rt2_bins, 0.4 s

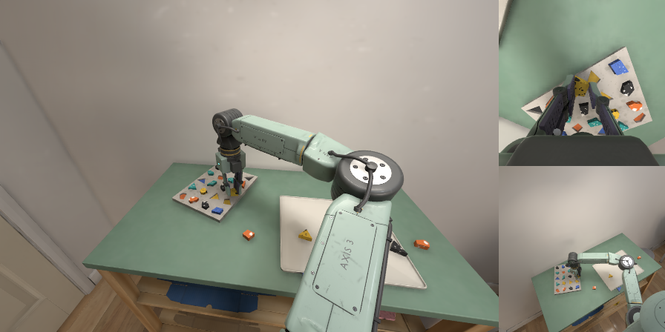R 740 126 70, 0 0 -100, -59 81 0, 23. Base. Camera 245 10 491, 84 10 -54, 11 -99 0

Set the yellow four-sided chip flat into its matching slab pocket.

0 119 144 115 128 128 84 218 128 128 128
